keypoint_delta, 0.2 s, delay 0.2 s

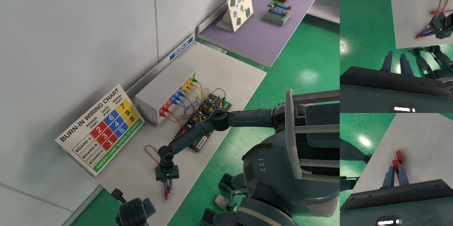R -1 1026 250, 5 87 -49, -99 -1 -12, 13. L -100 762 85, -5 100 7, 82 0 57, 22. Base. Camera 1055, 1 82 57, 100 -1 0

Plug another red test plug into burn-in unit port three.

R511407518474501498499501505 L500500500
